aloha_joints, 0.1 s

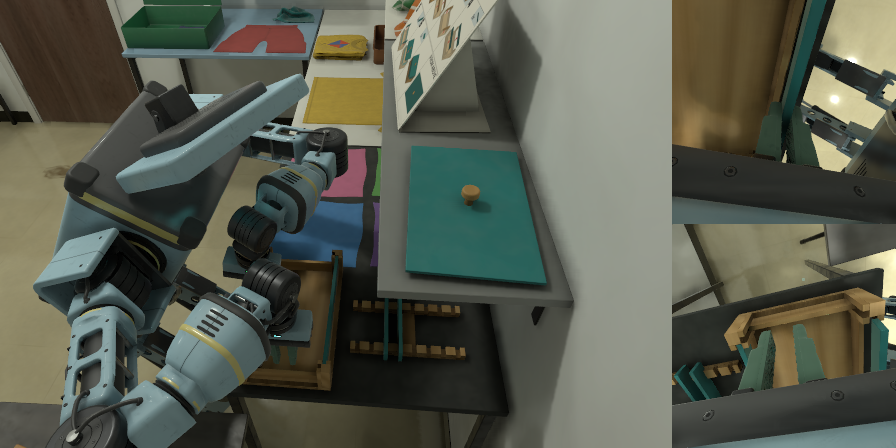R joints 146 65 -99 132 104 -93 -27, 387 -277 135, 0 -1 -100, -100 -5 0, 20. L joints 126 -9 -84 105 -77 92 28, 273 -114 102, -17 3 -99, -98 -6 17, 7. Torso joints 310. Base. Camera 563 -700 910, -12 71 -70, 99 14 -3
[2.199, -0.149, -1.471, 1.833, -1.338, 1.604, 0.480, 0.06, 2.550, 1.139, -1.733, 2.298, 1.820, -1.624, -0.470, 0.18, 0.310, 0.000, 0.000, 0.000]

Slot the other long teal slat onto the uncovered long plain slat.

[2.196, -0.149, -1.475, 1.834, -1.342, 1.602, 0.480, 0.00, 2.550, 1.139, -1.733, 2.298, 1.820, -1.624, -0.470, 0.18, 0.310, 0.000, 0.000, 0.000]
